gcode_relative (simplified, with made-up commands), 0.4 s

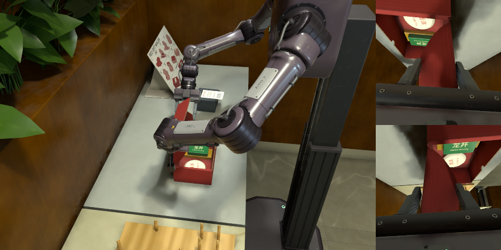R 443 -89 174, 0 71 -71, -100 0 -1, 65. L 443 106 173, 1 -71 -71, 100 0 1, 62. Base. Camera 245 1082 1027, 13 -79 -60, -99 -15 -2

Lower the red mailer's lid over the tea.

T1 G91 G1 X1.7 Y1.2 Z-0.3 A0.3 B-0.3 C-0.1 S11.8
T2 G91 G1 X1.6 Y-0.8 Z-0.5 A0.0 B-0.3 C0.3 S12.0
